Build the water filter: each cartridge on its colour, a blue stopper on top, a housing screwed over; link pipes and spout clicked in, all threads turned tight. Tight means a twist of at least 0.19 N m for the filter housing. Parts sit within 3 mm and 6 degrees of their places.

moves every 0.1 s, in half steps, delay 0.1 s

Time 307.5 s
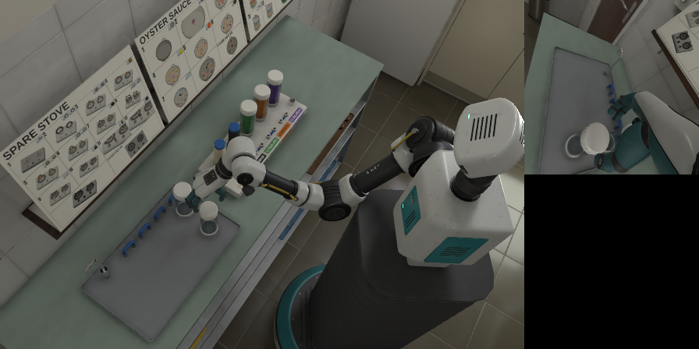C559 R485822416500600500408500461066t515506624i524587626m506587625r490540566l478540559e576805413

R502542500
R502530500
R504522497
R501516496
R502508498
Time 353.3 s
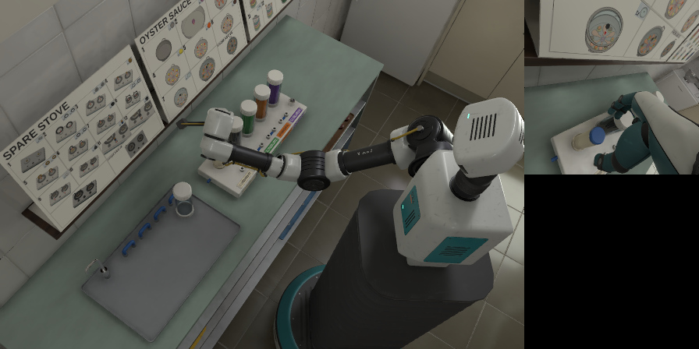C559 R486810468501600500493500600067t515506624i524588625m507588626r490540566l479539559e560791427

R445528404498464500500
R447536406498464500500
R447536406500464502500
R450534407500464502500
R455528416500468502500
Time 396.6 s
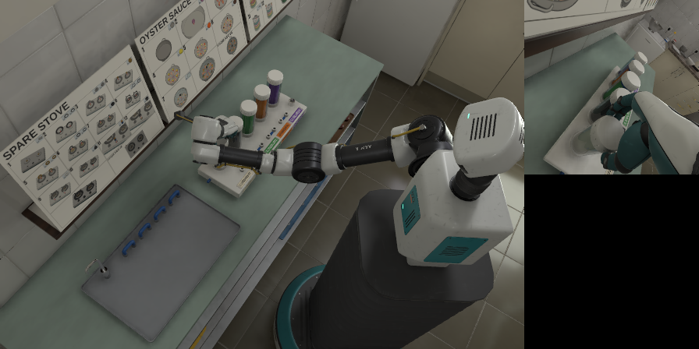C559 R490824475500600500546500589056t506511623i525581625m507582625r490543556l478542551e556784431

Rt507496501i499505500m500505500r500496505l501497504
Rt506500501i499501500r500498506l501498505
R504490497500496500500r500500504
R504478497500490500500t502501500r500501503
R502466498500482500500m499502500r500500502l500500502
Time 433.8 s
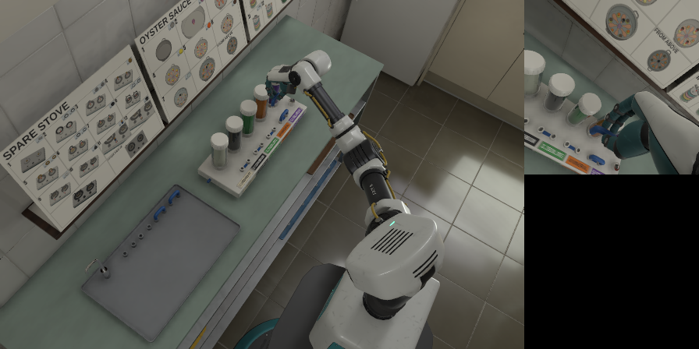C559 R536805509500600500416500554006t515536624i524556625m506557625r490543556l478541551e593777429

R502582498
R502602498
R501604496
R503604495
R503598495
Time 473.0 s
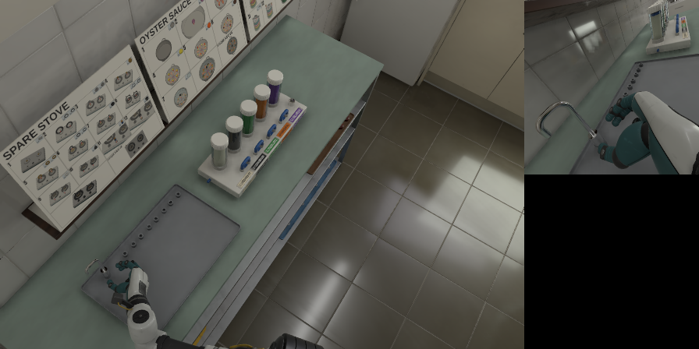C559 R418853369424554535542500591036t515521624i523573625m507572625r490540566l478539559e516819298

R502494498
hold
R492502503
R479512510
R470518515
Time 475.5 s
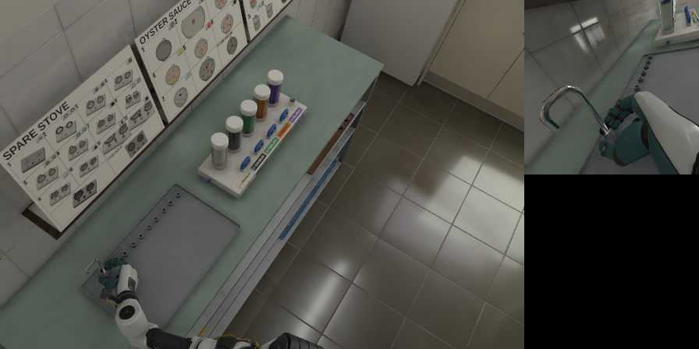C559 R409859374424554535542500591024t515526624i524567625m507564625r490540566l478539559e505815303

Rt500503500i500496500m500495500
Rt500504500i500495500m500497500
Rt500499500i500495500m500500499
Ri500495500
Rt500507498i499498499m499495498
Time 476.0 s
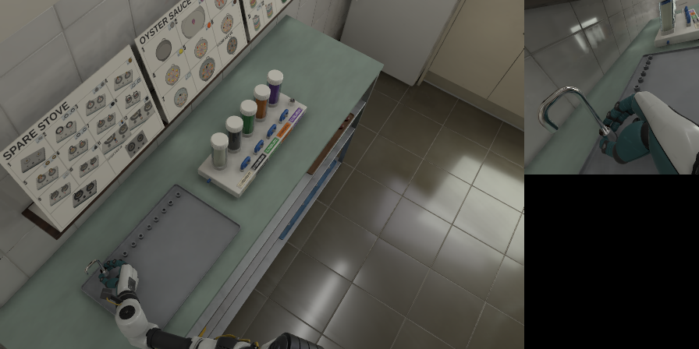C559 R409859374424554535542500591018t515528624i524561626m507561626r490540566l478539559e505815303

Rt502522494i498493497m499489496r500501498l501500498
Rt503534487i497488494m499484493r500500497
R502492498t504535485i497484493m499483491l501501497
R502482498r500500497
R500472498m499482491r500500497l500500498
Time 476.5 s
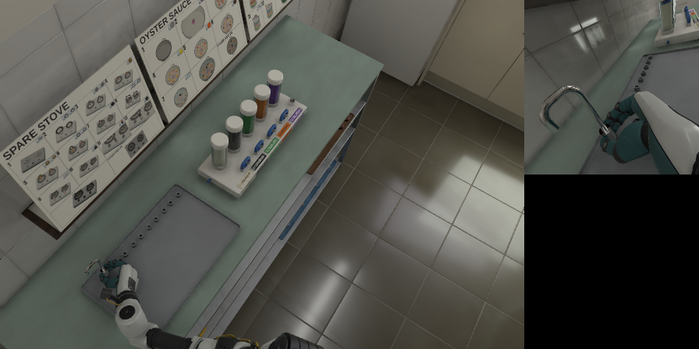C559 R409859374424554535542500591014t516531624i523560625m506559625r491540563l479539557e505815303

R499464496t503532486l500500498
R502454500500496500500r500500497l500500498
R505444503500486500500
R510440510500474500500t503533485i498485494r499501497l500501498
R512440512502466500500
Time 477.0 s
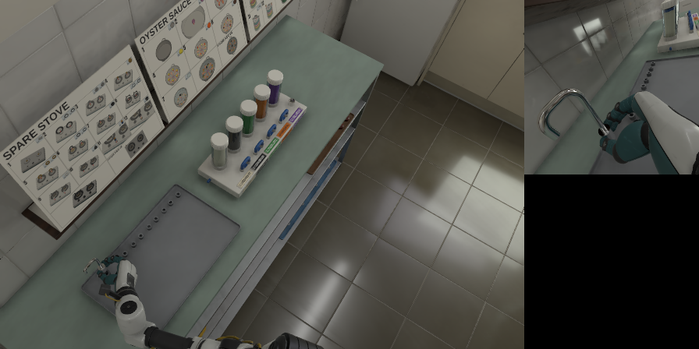C559 R409850374422554532538500592014t516531624i523559625m510559625r491540559l479540554e508817303

R515440518502462502500
R516446522500460502500r500501499l500501498
R519452529500460500500
R522456535500460500500
R525462538500460500500m495481490r500501499
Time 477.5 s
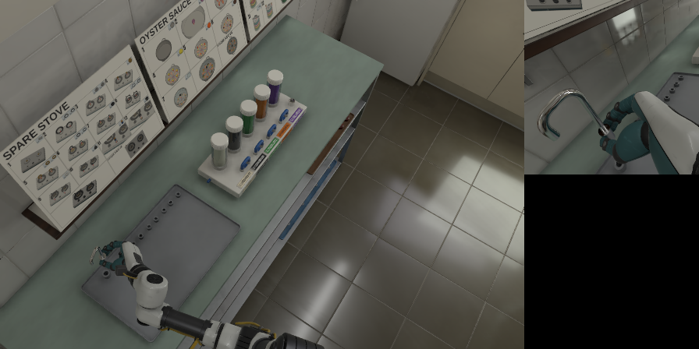C559 R412837378416554506507500600014t516531624i524559625m510559625r490542557l478542551e521817312

R525464540500460500500
R526466536500460500500
R527466526500462500500m503486493r500501499
R529470515500462500500
R528470507500462500500
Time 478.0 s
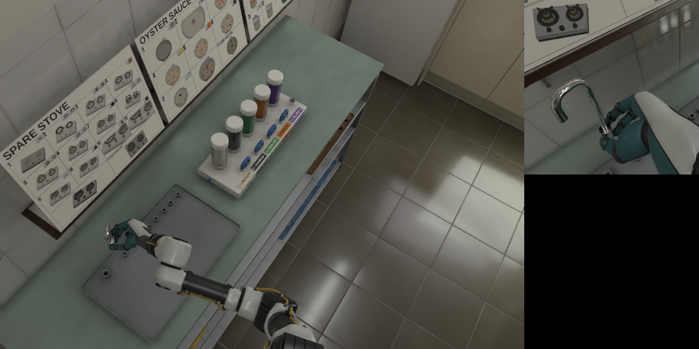C559 R419829387419554478474500597012t517532624i523561625m501556624r490542556l478542551e534810332

R527470502500462500500t500531487i497482493m503485492
R526470496500462500500
R527470491500464498500
R527472489500464498500m501483490
R528474487500464498500
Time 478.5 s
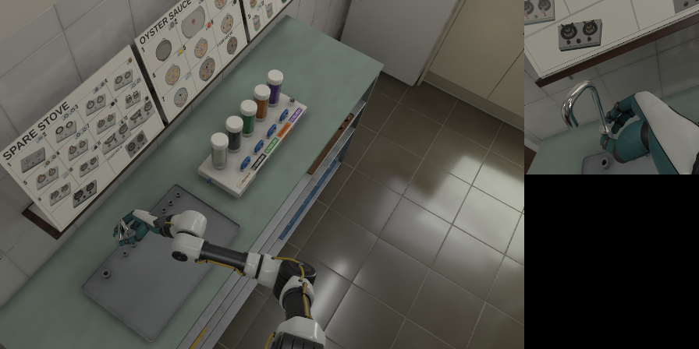C559 R425823386429554454445499583012t516533624i524561626m504559626r490543556l478542551e545795349

R531474489500464500500
R539472489500464500500
R548472494498464500500
R560472498498462498500t501531486i497482492m505484491
R573472502500462500500
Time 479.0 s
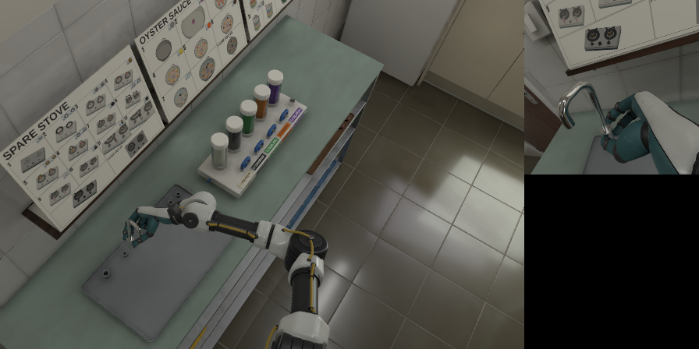C559 R435817384447554435423500563012t515532624i524561625m500557625r490543556l478542551e549777361

R572474504500466500500
R556480505500476500500
R535488502498486500500
Rm503482490
R506496497
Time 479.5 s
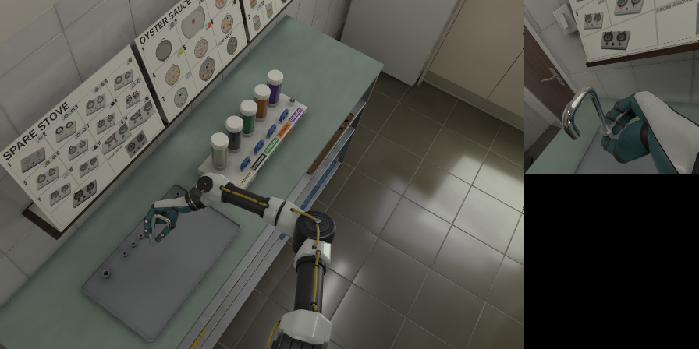C559 R450812384463554424410499543012t514532624i525560625m502558625r490543556l478542551e552764366

R501496496500498498500
Rt507530487i496485494m495484491
Rt512529488m495484491
Rt514529488m495483491
Rm498482490 B500499500
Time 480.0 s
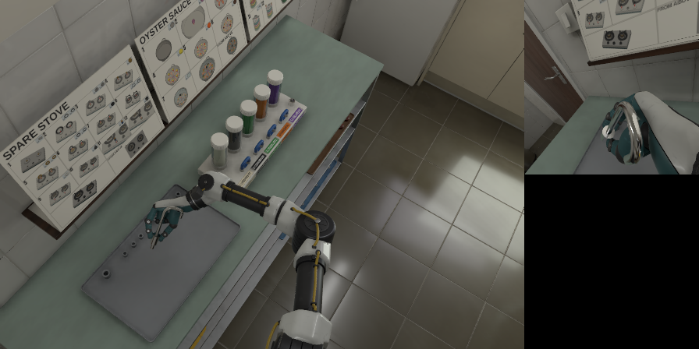C559 R450812384465554423409500542009t506534622i524557624m507559626r490543556l478542551e551764366

Rt514529487m498482489 B499497500
Ri496483493m501485491 B498495500
Rt509528488i496480492m498489495 B498493500
Rt508518494i496482493m499499501 B497490500
Rt508518494 B496488500
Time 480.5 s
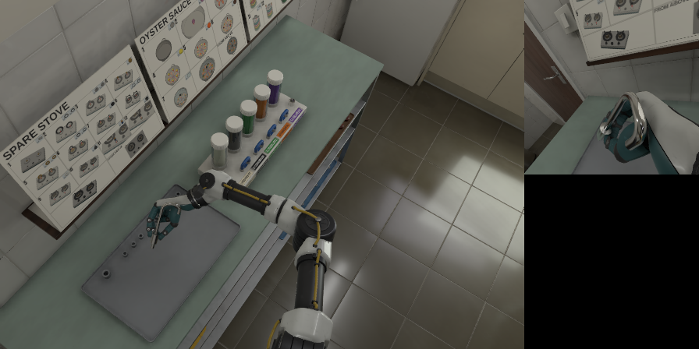C559 R451812386465554423409500542003t512536622i524561626m507547619r490543556l478542551e552764367

Ri495481493 B495486500
Rt508512497i498485495m500502501 B495484500
Rt508511497i499486496m500502502 B495481500
B494480500
Rt505513496 B493478500
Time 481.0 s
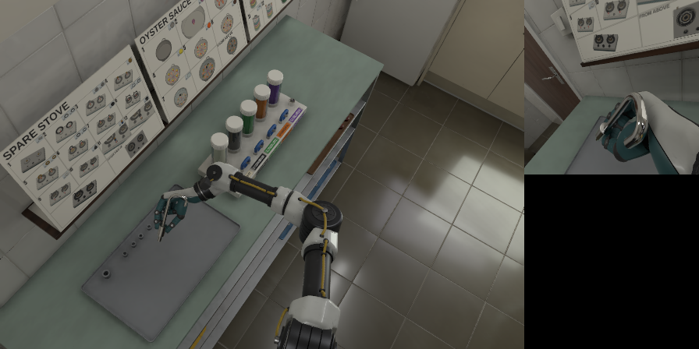C559 R456812392464554423409500542006t514533624i523561626m505548621r490543556l478542551e557764374

B492476499
B492474499
B492472500
B491470500
B490469500
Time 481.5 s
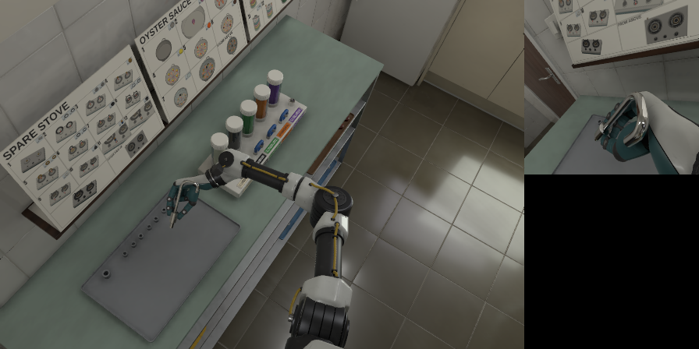C559 R463812404464554424409500542007t515533624i523561626m505548622r490543556l478542551e564764385

B490468500
B490466500
B489464499
B488463499
B488462500
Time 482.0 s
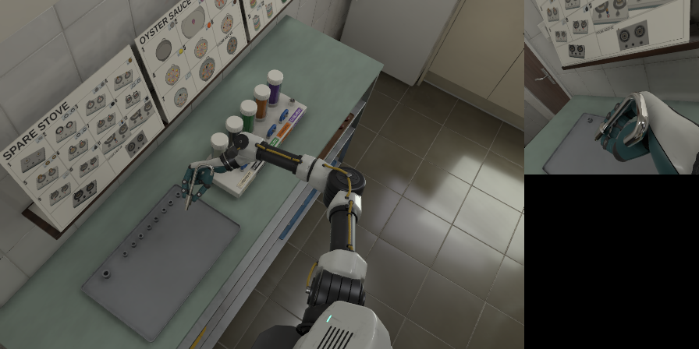C559 R473812419464554424409500542007t515533624i523561626m505548622r490543556l478542551e574764400

B488460500
B488459500
B487459499
B487458499
B487458500
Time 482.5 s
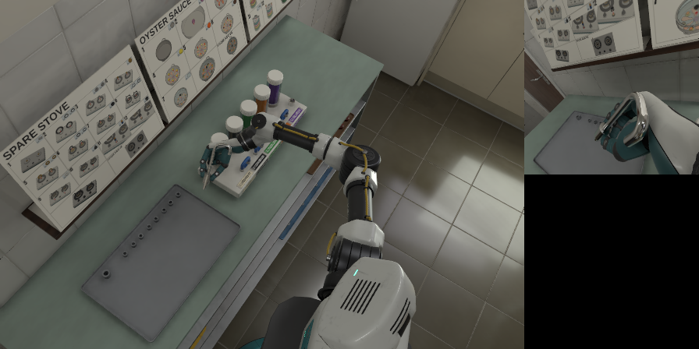C559 R485812437464554424409500542007t515533624i523561626m505548622r490543556l478542551e586764418

B487457500
B486456500
B486455499
B486455499
B486455499
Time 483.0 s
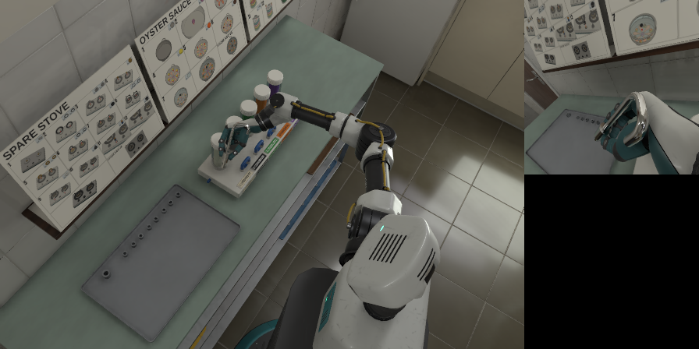C559 R499812456464554424410500543007t515533624i523561626m505548622r490543556l478542551e600764437

B486456500
Rt503513497i498486495 B487456500
B487455500
B487456500
B486456500
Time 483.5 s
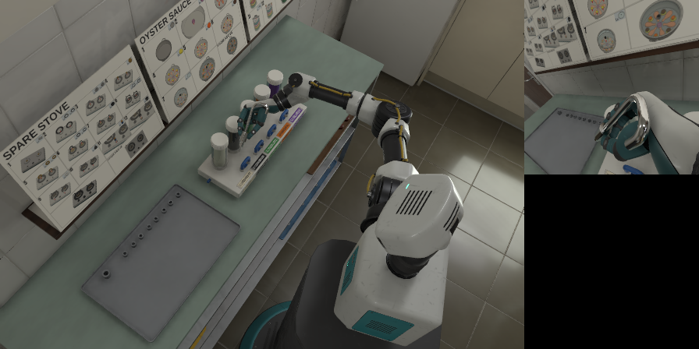C559 R512812477464554424410500543007t515533625i524560626m505548622r490543556l478542551e613764457

B486456499
B487457499
B487458500
B487459500
B487459500
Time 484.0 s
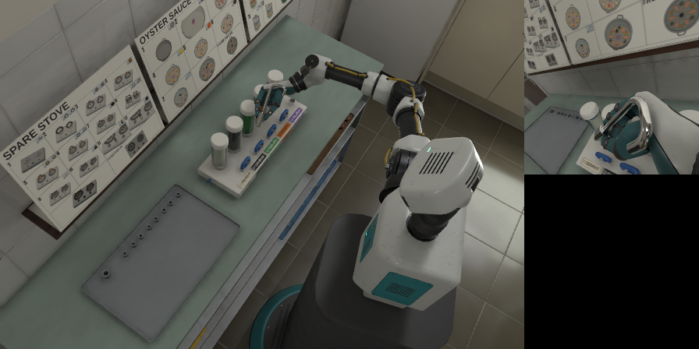C559 R526812496464554424410500543006t515533625i524560626m505548622r490543556l478542551e626764477

B488460499
B488462499
B489463500
B489464500
Rt505513496 B489465500
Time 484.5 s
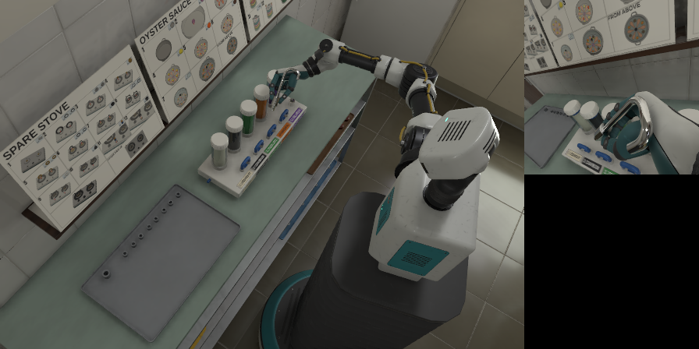C559 R538812514464554424410500543006t514533625i524560626m505548622r490543556l478542551e638764494

B490468500
B491470500
B491470499
B491471499
B492474500
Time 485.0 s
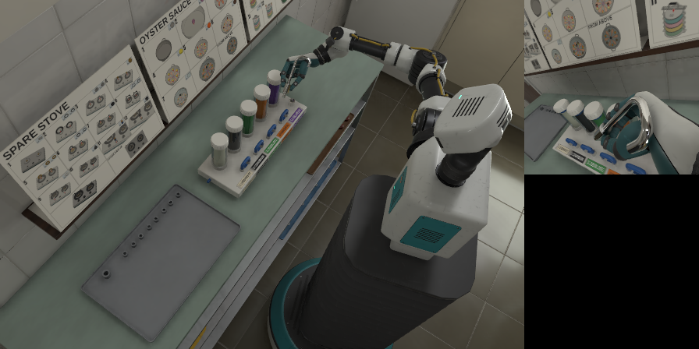C559 R547812528464554424410500543006t515533625i524560626m505548622r490543556l478542551e648764509

B493476500
B493478500
B494480500
R499496496 B494482500
B495484500
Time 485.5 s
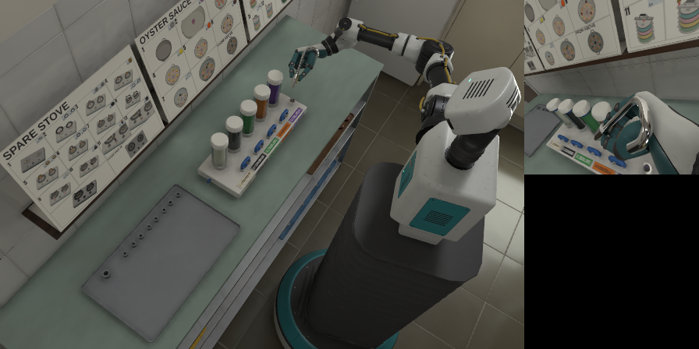C559 R555812539464554424410500543006t515533625i524560626m505548622r490543556l478542551e656764519

B495486500
B496488500
B497490500
B498492500
B499495500
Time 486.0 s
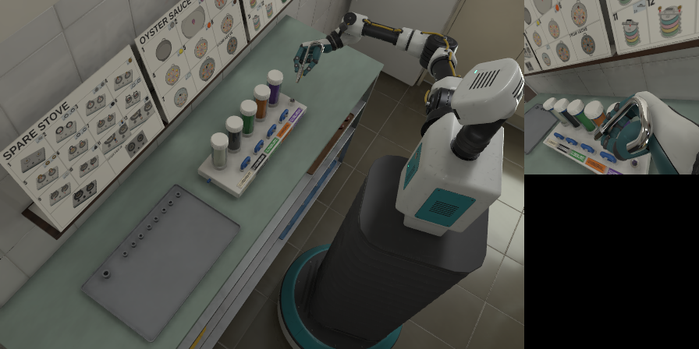C559 R559812545464554424410500543006t515533625i524560626m505548622r490543556l478542551e660764525

B499497500
hold
hold
hold
hold
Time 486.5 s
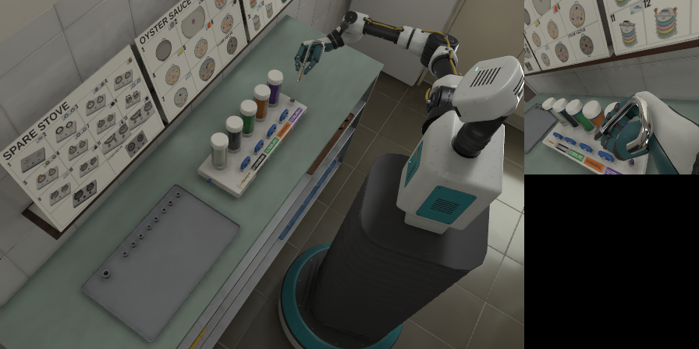C559 R560812546464554424410500543006t515533625i524560626m505548622r490543556l478542551e661764527

R500512498
R498532498
R494564499
R490590500
R487606498500498500500
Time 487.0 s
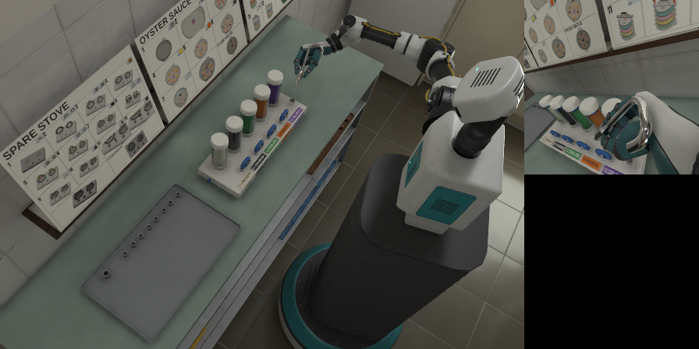C559 R559819547464554424410500543006t515533625i524560626m505548622r490543556l478542551e658772524

R487602498t506517494i497484493m500498498
R489578496t506520493i497482493m500497498
R495552495t506523491i496481492m500496498
R499524496t507526489i496479491m500496498
Rt506518493i497482493m501500500
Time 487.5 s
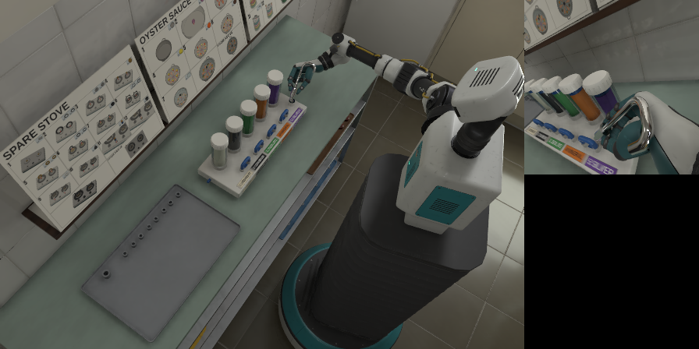C559 R557841547464553423409500542004t515534624i524560626m505546620r490543556l478542551e644788516

Rt506511496i499485494m500504502
hold
hold
R502494498506502497500t505514496
R502494498510504496500
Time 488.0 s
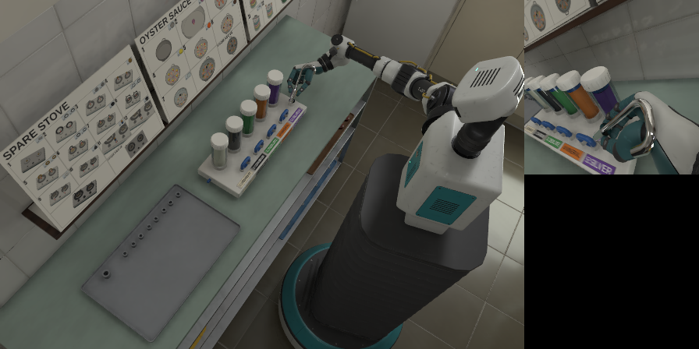C559 R557842547464554423409500542007t515532624i524559625m505548622r490543556l478542551e644789516

R504494499511506494500
R504494497513506494500
R502492498515508493500
R501492496517510493500
R502492498519510493500
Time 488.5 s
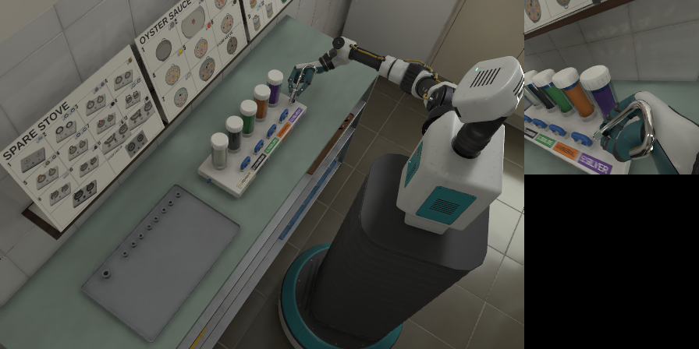C559 R557842547464562431411500546007t515532624i524559625m505548622r490543556l478542551e651787517

R501494496519510493500
R502494498519510491500
R501494496520510488500
R501492496520510488500
R499494494521512490500
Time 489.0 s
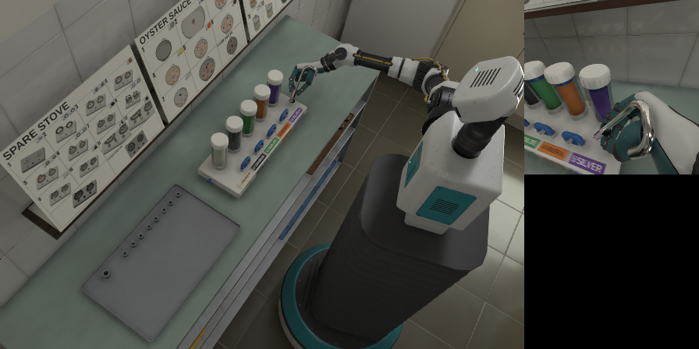C559 R558842548464575445416499554007t515532624i524559625m505548622r490543556l478542551e660784517

R499494496521512490500
R499494496522512488500
R499494496522510486500
R499494494520510488500
R499494496518510489500i497487495
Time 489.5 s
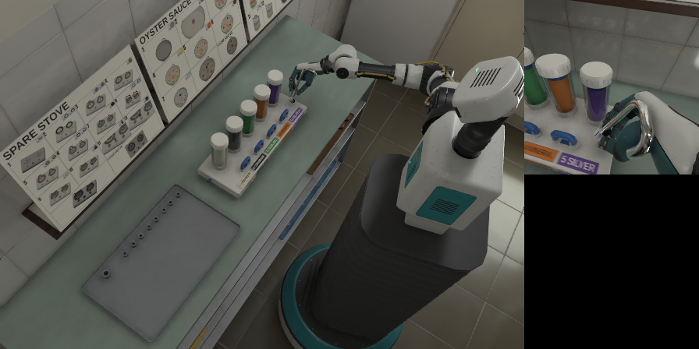C559 R558841548467587463421496561007t515532624i524559625m505548622r490543556l478542551e664786515

R499496496518510489500
R500494498518510489500
R499494496516508489500
R497496496514508489500
R497496496512506490500
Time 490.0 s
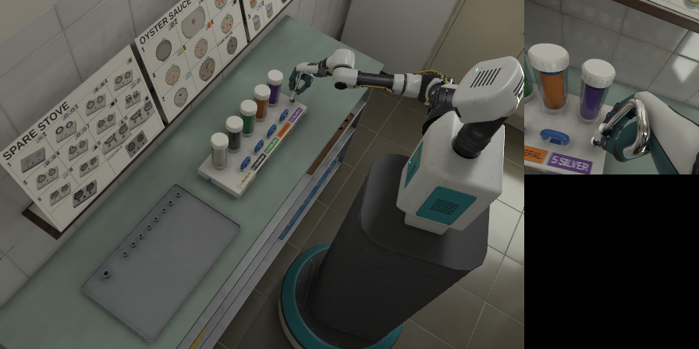C559 R558841548474594480426494567007t515532624i524559625m505548622r490543556l478542551e664791511

R497496496511506492500
R500494498511506492500
hold
hold
hold
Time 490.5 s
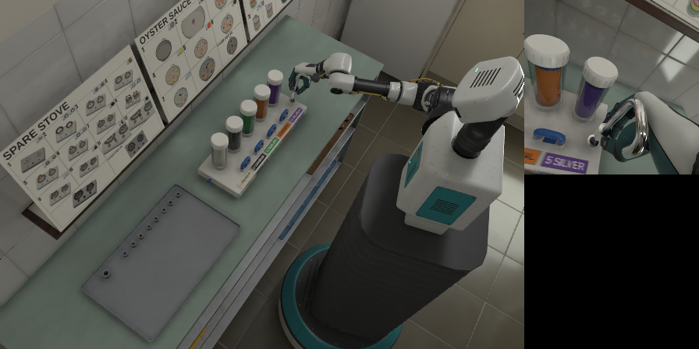C559 R558841548479597489429492570007t515532624i524559625m505548622r490543556l478542551e661796507

hold
hold
R497498496
R497500496
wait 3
R498498498498500498500
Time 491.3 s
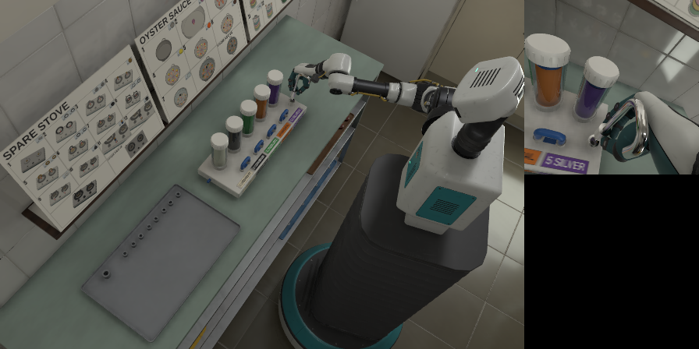C559 R558841548479597489429493570007t515532624i524559625m505548622r490543556l478542551e661797506

R498502498493500497500
R498504498491500495500
R498504498493500495500
R498502498495500497500
R498504498
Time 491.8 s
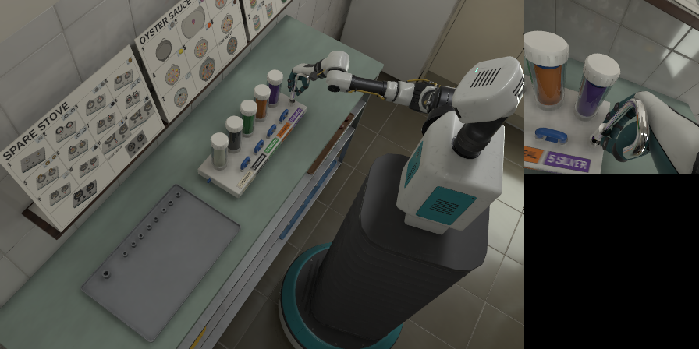C559 R558842548482597484429498570007t515532624i524559625m505548622r490543556l478542551e659797507

R500506498
R500504498
R500504498
R500504498
R499506496
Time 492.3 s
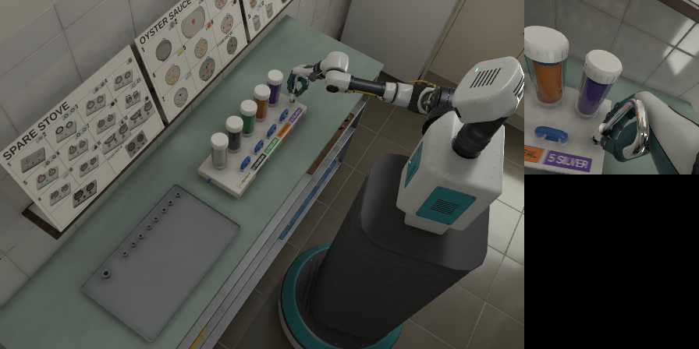C559 R558844548483597484429499570007t515532624i524559625m505548622r490543556l478542551e658798506

R499504496
hold
hold
hold
R500504498
R500508498
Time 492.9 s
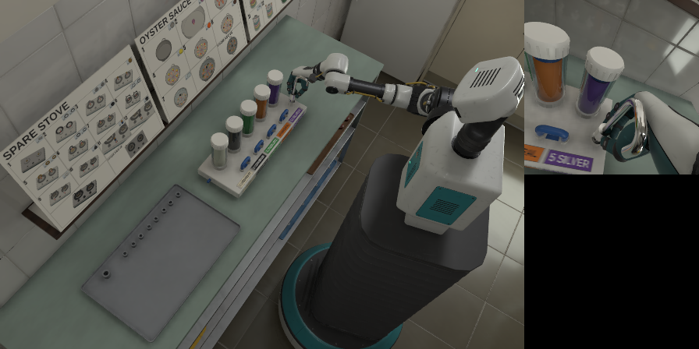C559 R558846548482597484429499570007t515532624i524559625m505548622r490543556l478542551e658799505

R500512498
R500510498
R500508498
R500504498
hold
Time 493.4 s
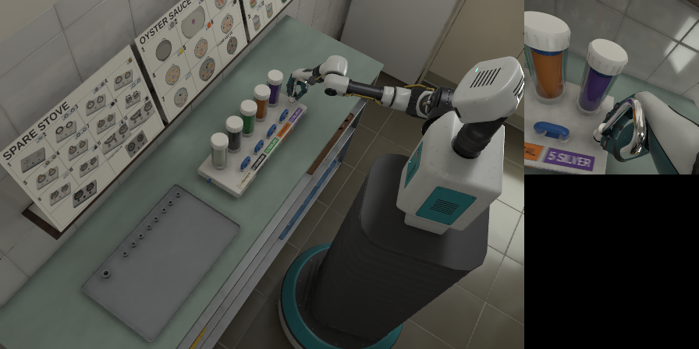C559 R558849548483597484429499570007t515532624i524559625m505548622r490543556l478542551e657801503

hold
Rt505511497i498491497
Rt502504499i499497499
Rt500499500i500501500m500501500
Rt500497500i500503500m500504500
Rt500495500i500504500m500506501
